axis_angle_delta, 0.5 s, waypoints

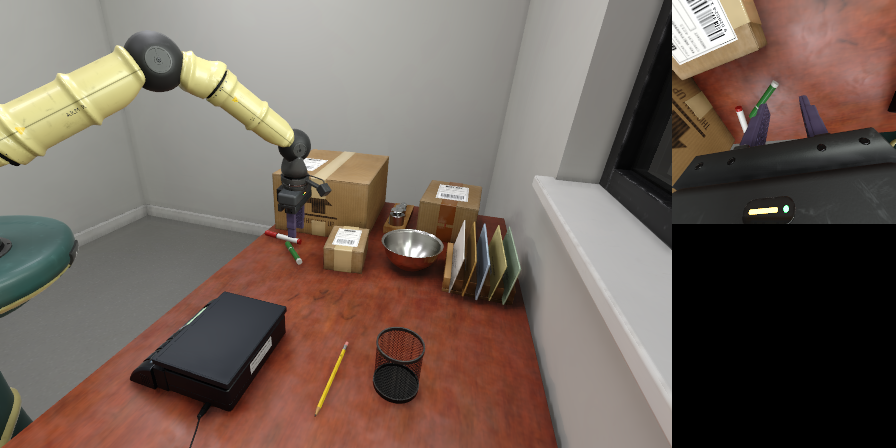R 666 95 128, 2 8 -100, -67 -74 -7, 42. Camera 394 -692 527, 40 81 -42, 90 -44 2

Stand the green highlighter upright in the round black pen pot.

position: 1.0 1.1 -4.3; rotation: 0.31 0.11 -0.95 34.7
